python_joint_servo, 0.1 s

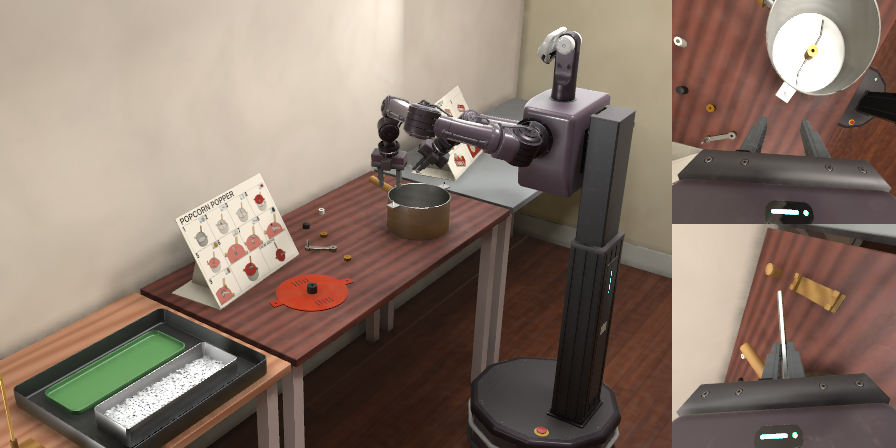R joints 44 34 -47 95 -51 -54 -20, 638 -123 932, 66 9 -75, -63 -48 -61, 8. L joints 112 41 -116 91 -69 20 -111, 544 196 1000, 5 -16 -99, -95 -31 0, 48. Torso joints 749. Base. Camera -954 2463 2146, 55 -72 -43, -80 -60 0
right.servo_j([0.765, 0.594, -0.824, 1.652, -0.887, -0.940, -0.351])
right.gripper.move(0.008)
left.servo_j([1.954, 0.718, -2.029, 1.597, -1.203, 0.344, -1.939])
left.gripper.move(0.048)
torso.move(0.749)
base.move(0.000, 0.000, 0.000)

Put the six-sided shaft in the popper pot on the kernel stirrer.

right.servo_j([0.717, 0.567, -0.762, 1.712, -0.903, -0.994, -0.210])
right.gripper.move(0.000)
